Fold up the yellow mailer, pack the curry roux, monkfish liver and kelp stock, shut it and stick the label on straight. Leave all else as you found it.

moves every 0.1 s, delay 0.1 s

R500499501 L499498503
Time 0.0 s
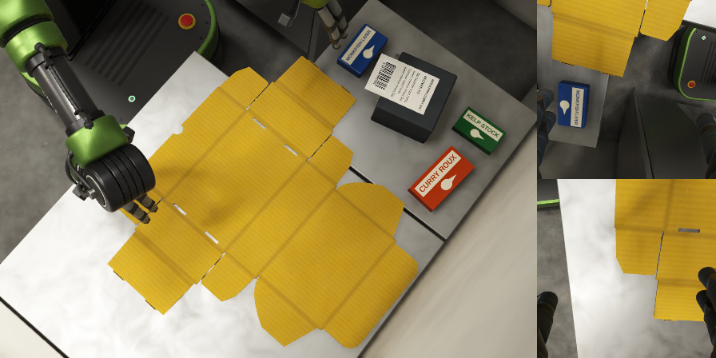C576 R435788318500600500586500448126t500425646i512574647m488574647e404705377 L515774392500600500414500552126t500575645i512426647m488426647e484677444

hold
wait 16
R502499503499500499500t500501500i500499500m500499500 L500499503499499499500t500499500i500501500m500501500
R519500512493498497500t500509500i500491500m500491500 L506502504498492497500t500491500i500509500m500509500
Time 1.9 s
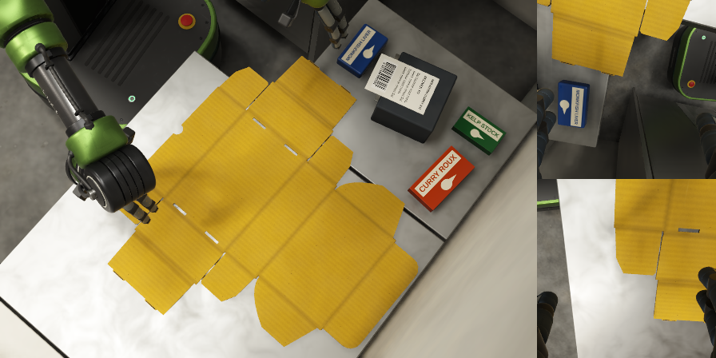C576 R436788318500600500586500448126t500425646i512573647m488573647e404705377 L515774392500600500414500551126t500575645i512426647m488426647e484677444

R538502524487497495500t500512500i500488500m500488500 L512506507497484494500t500488500i500512500m500512500
R549501538485496494500t500511500i500489500m500489500 L517507511495477492500t500489500i500511500m500511500
R550498549486497494500t500510499i500490499m500490499 L518506514495475491500t500489500i500511500m500511500
R545495555487498493500t500511500i500489500m500489500 L516503516494474492500t500489500i500511500m500511500
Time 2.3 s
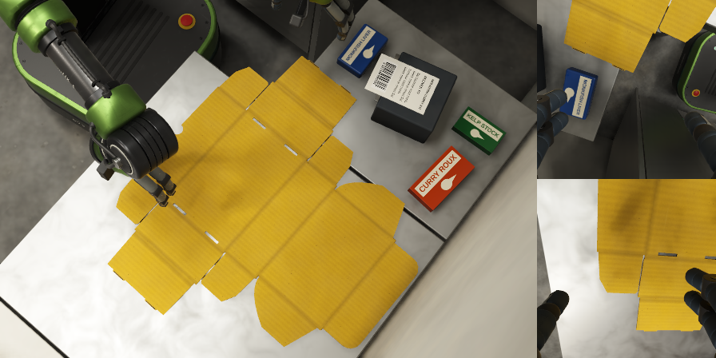C576 R449789328506599486587488452104t500439646i512560647m488560647e403708388 L520776395508600497406509532105t500561646i512440647m488440647e481686453

R541494558488498491500t500511500i500489500m500489500 L513500517494473493500t500489500i500511500m500511500
R537492560489498490500t500512500i500488500m500488500 L509498520494473494500t500498500i500501500m500501500
R534489562490498488500t500511497i500489496m500489496 L507495522494473494500t500490500i500508500m500508500
R529486564491498488500t500511493i500489492m500489492 L503492524494473495500t500499500i500500499m500500499
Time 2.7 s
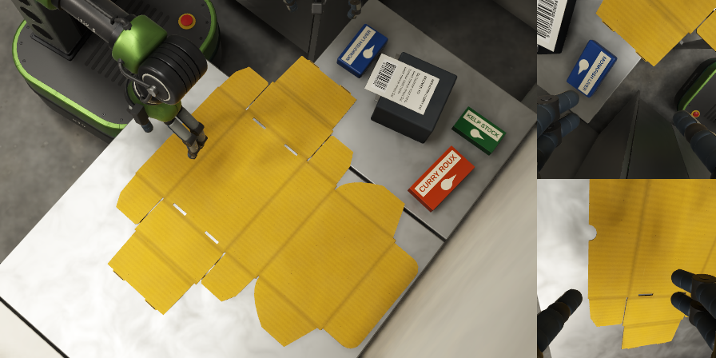C576 R462786347516595473586473457075t500453645i512545646m488545646e397712400 L524776400517598495401517501087t500552646i512448647m488448647e475697465

R525484565492498487500t500512486i500487485m500487485 L501489526494473497500t500490500i500508500m500508500
R519482566493498486500t500510491i500494495m500494495 L498485528493473498500t500500499i500501500m500501500
R514481567495499486500t500509498i500495499m500495499 L495482529493473499500t500493499i500506500m500506500
R508478567497499486500t500504495i500497495m500497495 L490479530492473500500t500503500i500499500m500499500
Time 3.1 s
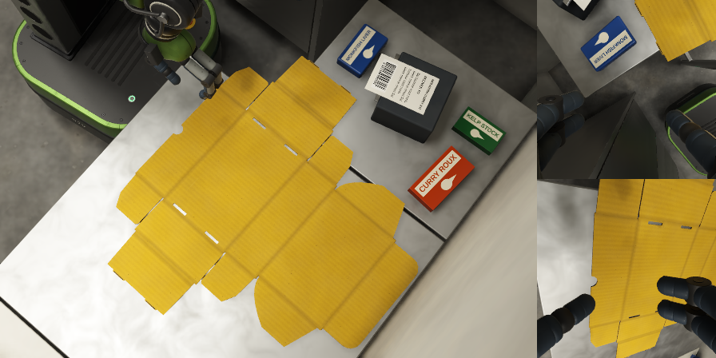C576 R469780368531589465581457461051t500466635i512535637m488535637e385713408 L524772409522597494407519470076t500546645i512453647m488453647e467705478

R502476567499499486500t500504498i500496497m500496497 L487476531492473501500t500503500
R496474566500499486500t500498496i500501496m500501496 L483473532491473502500
R491473565502500486500t500500499i500500499m500500499 L480469532491474503500
R487471563503500487500t500507497i500495498m500495498 L476466533491474504500
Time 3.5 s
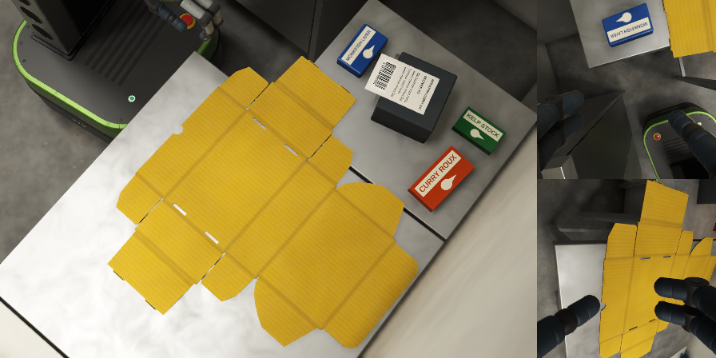C576 R469772390544583464574444462047t500468631i512532633m488532633e372712410 L519764419522597491420513441079t500549645i512452647m488452647e455711491

R484471558505500488500t500500499i500500499m500500499 L475465531491476504500
R487479541t500506496i500494497m500494497 L480474522493483503500
R492488522t500496499i500502499m500502499 L488485512496491502500
R498496508t500497500
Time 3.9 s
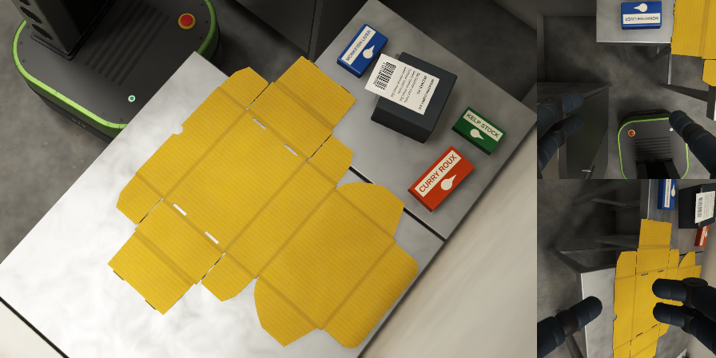C576 R465765405552579467568439460039t500472629i512528631m488528631e363711407 L513755427521597488434505425080t500549645i512452647m488452647e446713499

hold
hold
hold
R499499501500500499500 B501497499
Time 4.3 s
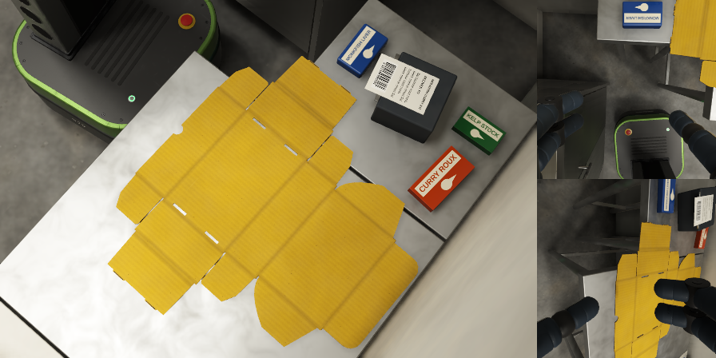C576 R465765406552579468568439459045t500468630i512531631m488531631e362711407 L513754427521597488435504424080t500549645i512452647m488452647e445713500

R498499501 B505489495
B512477490
B518465485
B522455481
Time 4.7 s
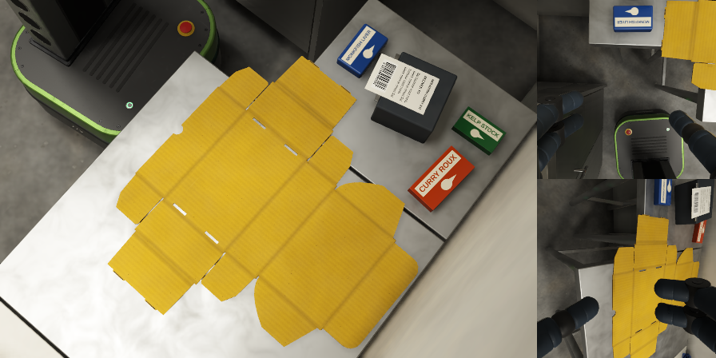C576 R463764399552578467567438459045t500468630i512531631m488531631e360711402 L511754420521597486434503425080t500549645i512452647m488452647e445713494

B525448477
B527443476
B527442475
B526445476
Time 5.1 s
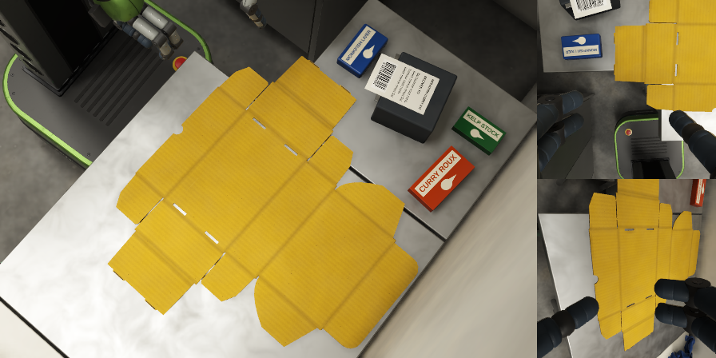C576 R456765367550579464564438453045t500468630i512531631m488531631e354710381 L505754384520597486429504430080t500549645i512452647m488452647e444713467

B524450478
B520458482
B516467486
B511478490
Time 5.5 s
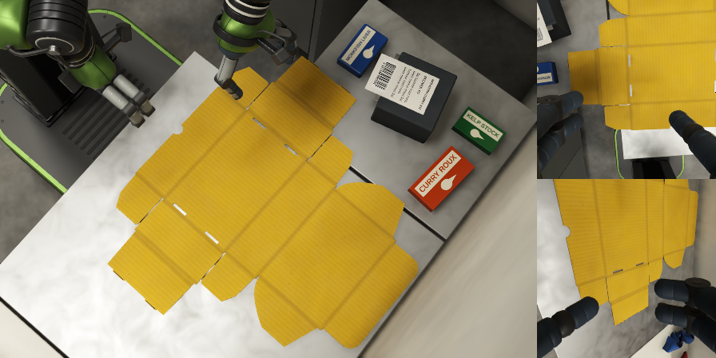C576 R446765340548579461560438449045t500468630i512531631m488531631e344710357 L496754353519597485424505435080t500549645i512452647m488452647e441713437

hold
hold
hold
hold
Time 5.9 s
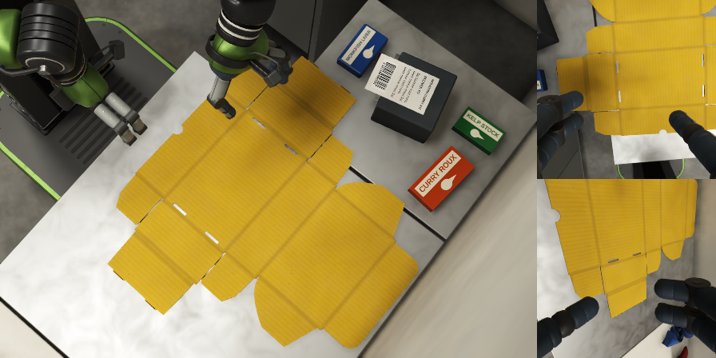C576 R445764338547579460560438449045t500468630i512531631m488531631e343711355 L496754351519597484424504435080t500549645i512452647m488452647e440713434

hold
hold
hold
hold
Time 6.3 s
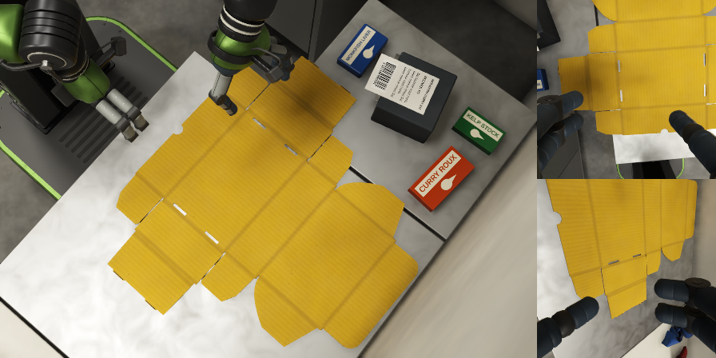C576 R446764337547579460560438449045t500468630i512531631m488531631e344711355 L496754351519597484424504435080t500549645i512452647m488452647e441713433

hold
hold
hold
hold
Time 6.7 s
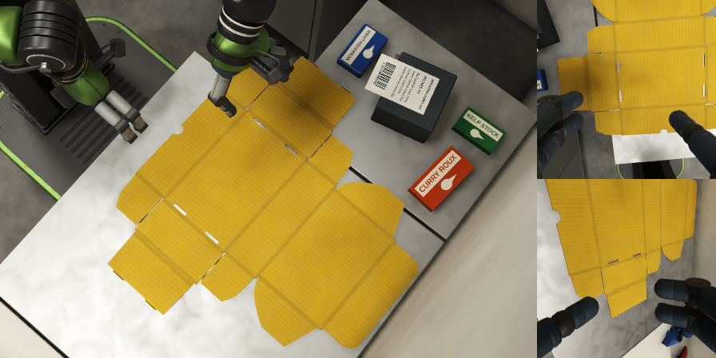C576 R445764338547579460560438449045t500468630i512531631m488531631e343711355 L496754351519597484424504435080t500549645i512452647m488452647e441713433

hold
hold
R499503500e500504500 L499503501e500504500
R499510501e500511500 L499510501e500511500
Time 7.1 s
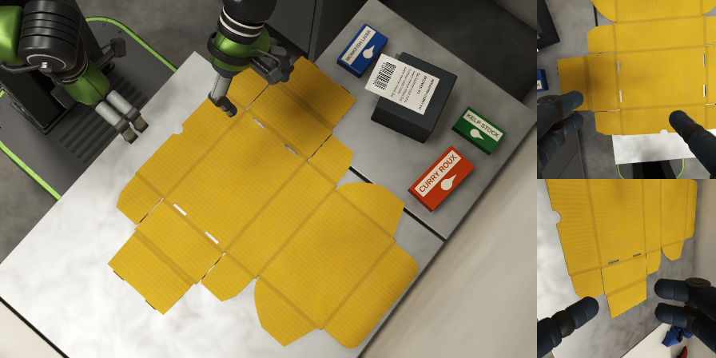C576 R445765337547579460560438449045t500468630i512531631m488531631e344711355 L496754351519597484424504435080t500549645i512452647m488452647e441713433

R499520501e500519500 L499520501e500519500
R499528501e500524500 L499528501e500524500
R499532501e500526500 L499531501e500526500
R500530501e500527500 L499529501e500527500
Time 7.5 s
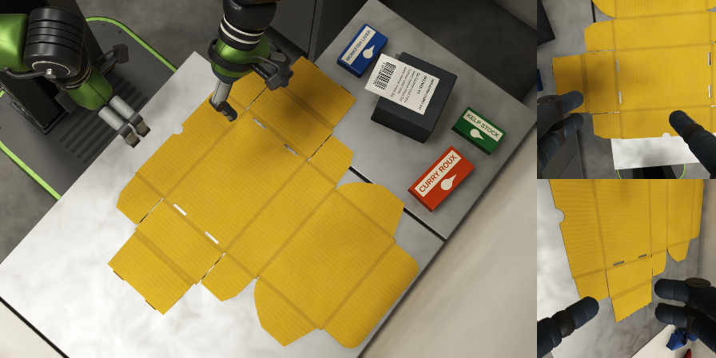C576 R445773337547579460560438449045t500468630i512531631m488531631e343717355 L496763351518597484424504435080t500549645i512452647m488452647e440720433

R500528501e500527500 L499528501e500527500
R499526501e500527500 L499526501e500527500
R499525501e500527500 L499526501e500527500
R499525500e500527500 L499525500e501527499
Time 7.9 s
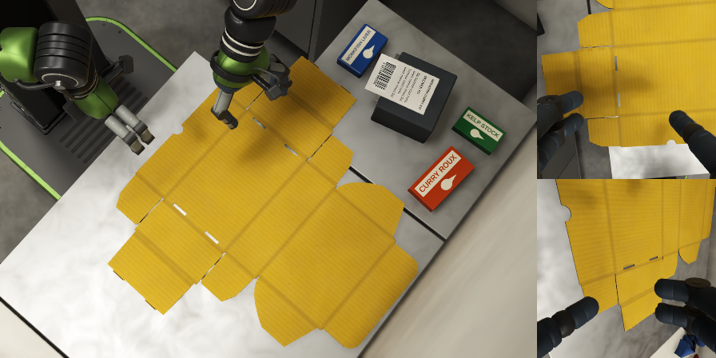C576 R445782337547579460560438449045t500468630i512531631m488531631e343726355 L496772351519597484424504435080t500549645i512452647m488452647e440729434

R499521500e500527500 L499521500e501527499
R500514500e500521500 L500514500e501521499
hold
hold
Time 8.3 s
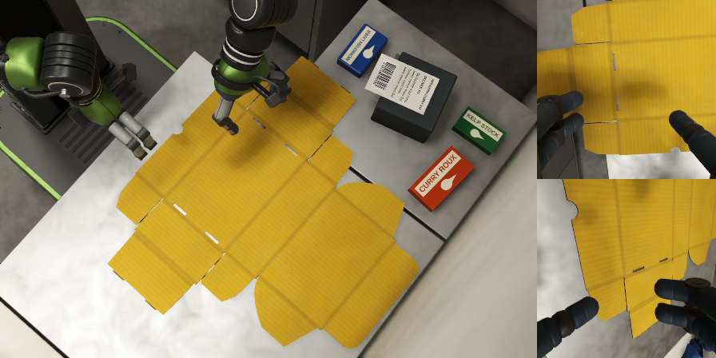C576 R445788337547579460560438449045t500468630i512531631m488531631e343734355 L496777351519597484424504435080t500549645i512452647m488452647e441736433

L499500501
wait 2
R499500501
R503503504 L499506497
R516512516 L500522487
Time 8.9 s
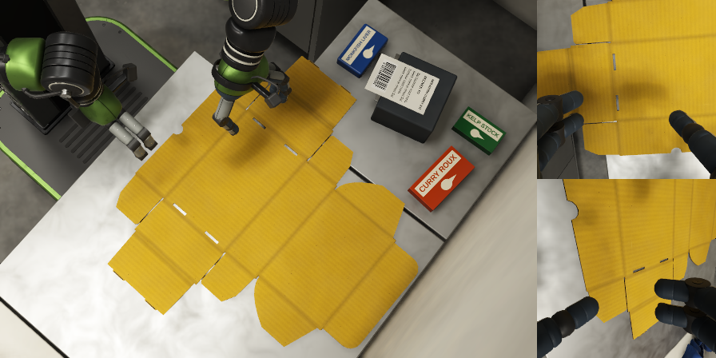C576 R446788338547579460560438449045t500468630i512531631m488531631e344734355 L496778351519597484424504435080t500549645i512452647m488452647e441736433

R530520528 L500540476
R540527536 L501552469
R543529538 L501555467
R539530535 L500552471500501500500
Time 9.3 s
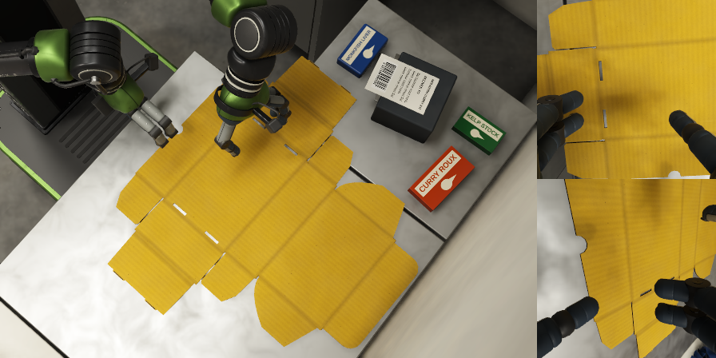C576 R457796348547579460560438449045t500468630i512531631m488531631e355736353 L496793342518597485424504435080t500549645i512452647m488452647e444735428

R531528529 L499546477
R519525519 L499536486
R510521511 L499526494
R503513505 L499515498
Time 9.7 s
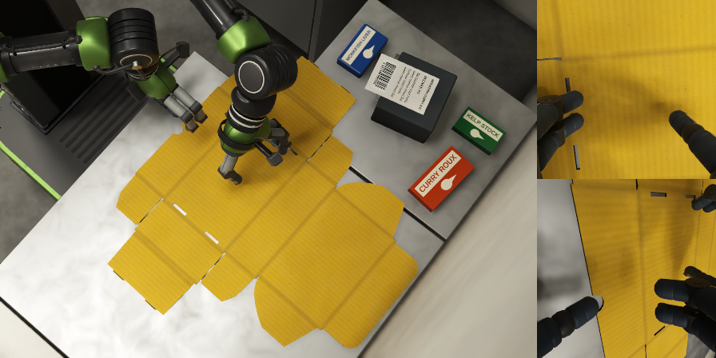C576 R465804355547579460560438449045t500468630i512531631m488531631e364736354 L496805336518597485423504436080t500549645i512452647m488452647e448734423

hold
hold
hold
hold
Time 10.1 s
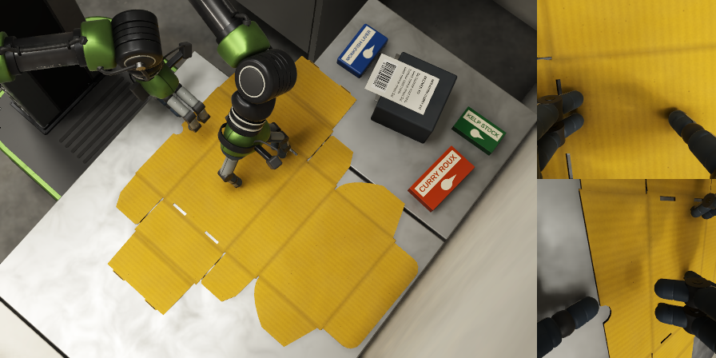C576 R465806356547579460560438449045t500468630i512531631m488531631e366736354 L496808336518597484423504436079t500549645i512452647m488452647e448734422

L499503501
R499500500 L499505501
L498508502
L498511502
L498512502
Lt500502501
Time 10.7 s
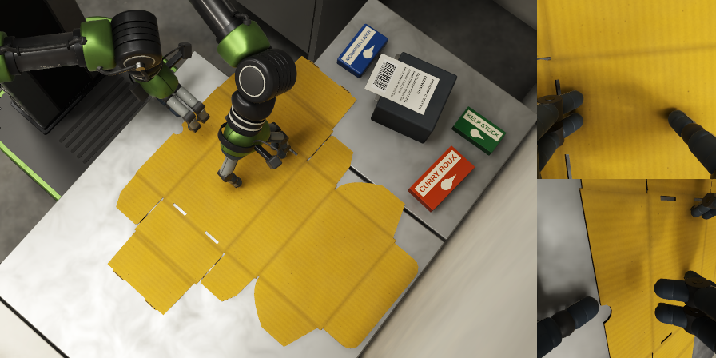C576 R465806356547579460560438449045t500468630i512531631m488531631e366736354 L496808335518597483423503436079t500548645i512452647m488451646e448734422

hold
Lt500503501
Lm500502501
hold
L498513503t500504501
L498515503
L498516503
L497518503
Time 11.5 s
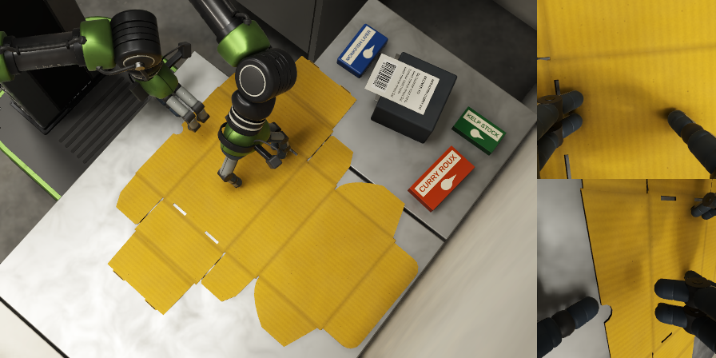C576 R465806356547579460560438449045t500468630i512531631m488531631e366736354 L496808335518597483423503436079t500548645i512452647m488451646e449734422

Lm500502502
Lt500505501m500503502
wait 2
R502502498 L498519504t500506501
R502505498 Lm500504502
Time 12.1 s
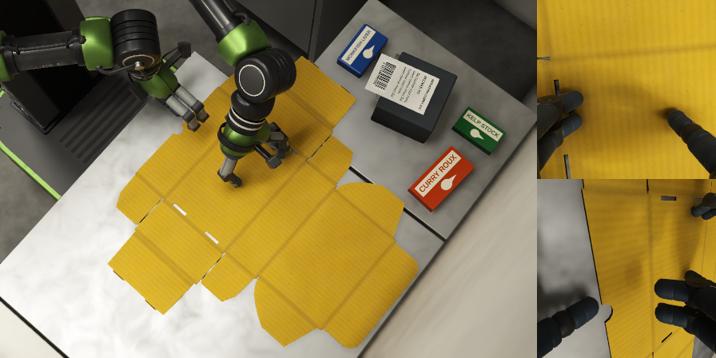C576 R465806356547579460560438449045t500468630i512531631m488531631e366736354 L496808335518597483423503436079t500548645i512452647m488451646e449734422

R502506498
R503507497 Lt500506501
R505504496 Lt500506501
R506503495
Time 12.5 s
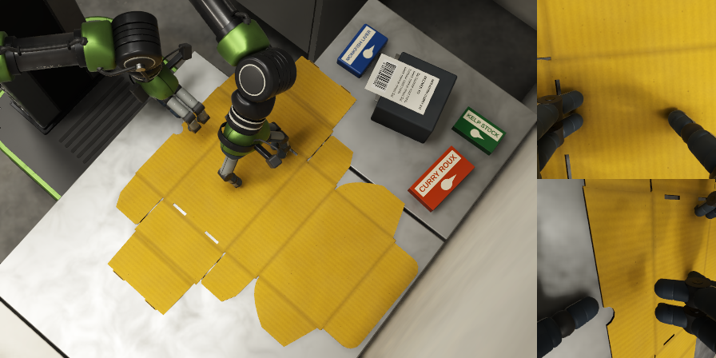C576 R465808356547579460560438449045t500469629i512531631m488531631e367736354 L496808336518597483423503436079t500548646i512452647m488452646e449734422

R507502494 Lt500507501
R507502493
R507501492t500498501
R507501492 Lt500507500
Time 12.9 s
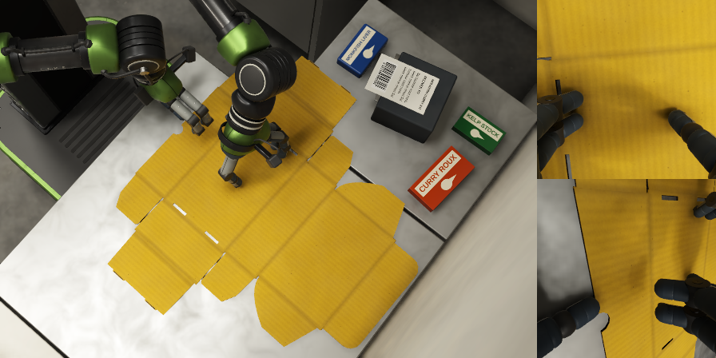C576 R467808354547579460560438449045t500469629i512531631m488531631e369736354 L496808336518597482423503436079t500549646i512452647m488452647e449734422

Rt500498501
hold
hold
R504503495t500501501
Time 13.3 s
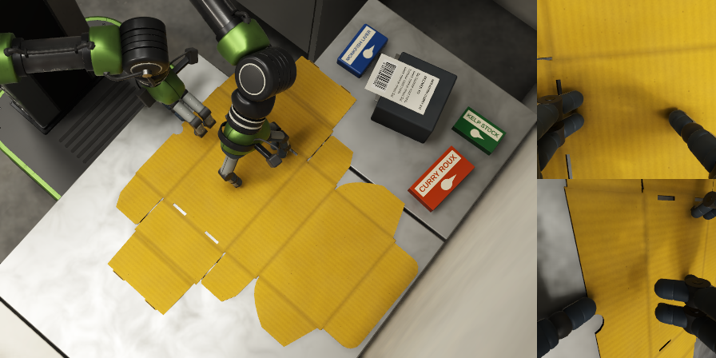C576 R468808354547579461560439449048t500466629i512531631m488531631e369736354 L496808336518597482423503436080t500549646i512452647m488452647e449734422

Rt500502501
hold
R504501495 Lm500502501
R504498495t500503502 Lt500507500
R505495494
R505493494t500505501
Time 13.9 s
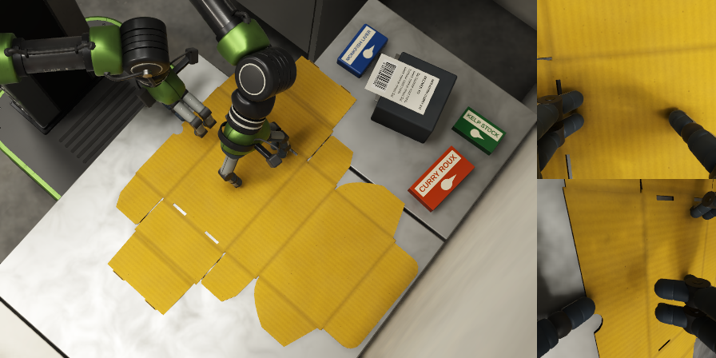C576 R468807354547579461561439449050t500464631i512531631m488531631e369736354 L496808336518597482423503436080t500549646i512452647m488452646e449734422

R505491494
R505490494t500509498
R506488494t500510498 Lt500506500m500501502
R507487493t500511497
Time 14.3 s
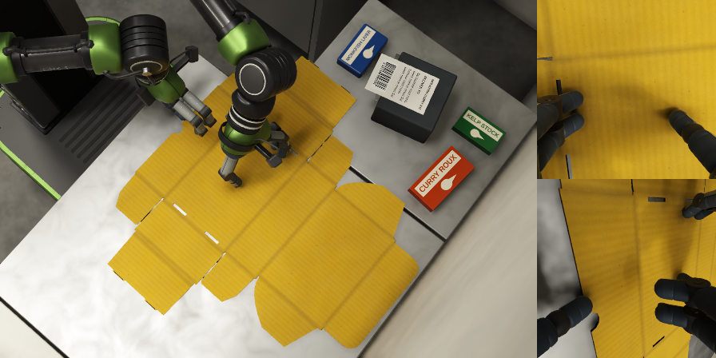C576 R468804353546579461561439449051t500463632i512531631m488531631e369736354 L496808336518597482423503436080t500549646i512452647m488453646e449734422

R508485492t500512497
R510484491t500512496
R512482489t500513496 Lt500507500
R514483487t500513496
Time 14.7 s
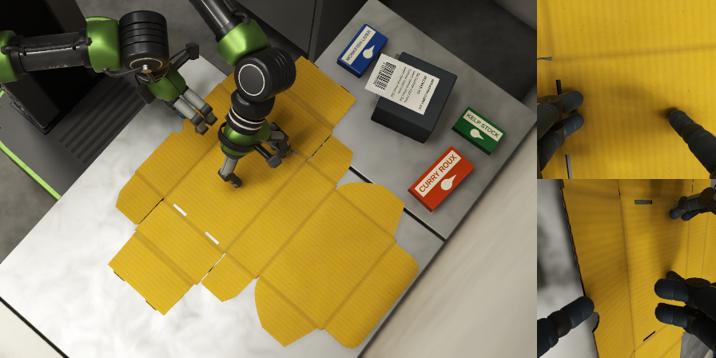C576 R469799352546579461561439449048t500466630i512531631m488531631e370736354 L496808336519597483423503436080t500549646i512452647m488452647e449734422

R513486487 Lm500501501
Rt500509498
R506498494t500501501
Rt500494502 Lt500507500
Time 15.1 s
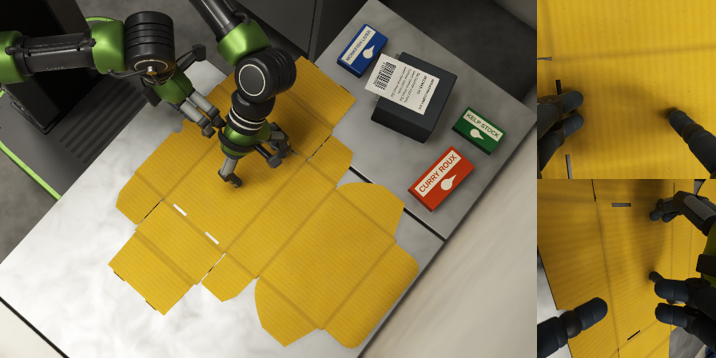C576 R473795349547579460560438449037t500476627i512531631m488531631e372736354 L496808336518597483423503436080t500549645i512452647m488452646e449734422

Rt500492502 Lm500500502
hold
hold
Rt500498501
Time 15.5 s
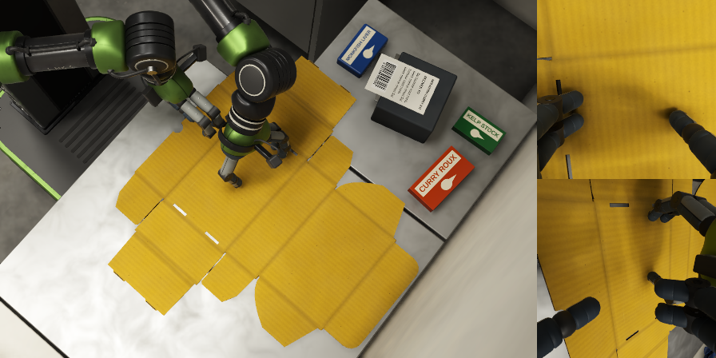C576 R473795349547579460560438449046t500468630i512531631m488531631e372736354 L496808336518597483423503436080t500549645i512452647m488452646e449734422

R501501498
R501502498
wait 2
R501501498
Lm500499502
hold
R499501499
R488501501
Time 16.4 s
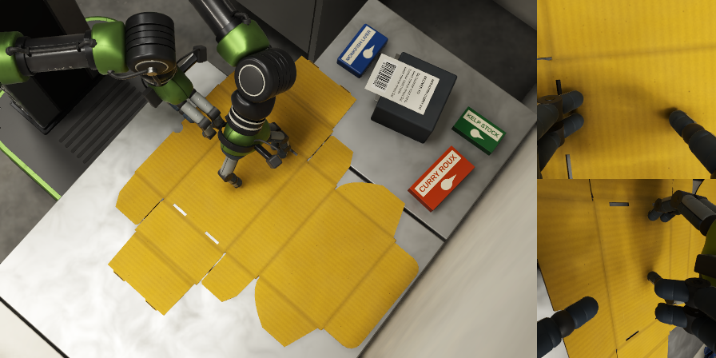C576 R473795349547579460560438449046t500468630i512531631m488531631e372736354 L496808336518597483423503436080t500549645i512452647m488452647e449734422

R476503502
R469510499
R468517494
R471523490 Lt500507501
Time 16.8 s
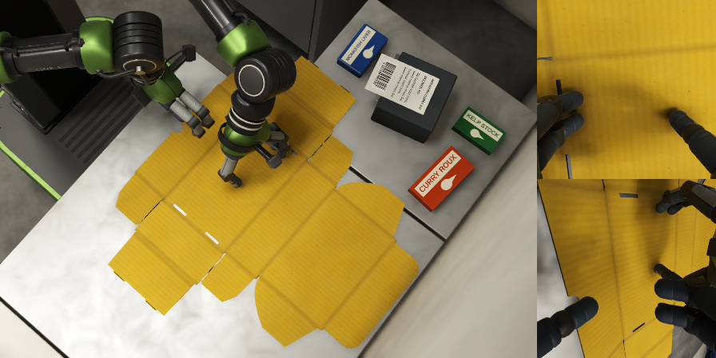C576 R465796349547579460560438449046t500468630i512531631m488531631e363736354 L496808335518597483423504436080t500549645i512452647m488452647e449734422

R473526488
R479526487 Lm500499501
R484523487
R493517486
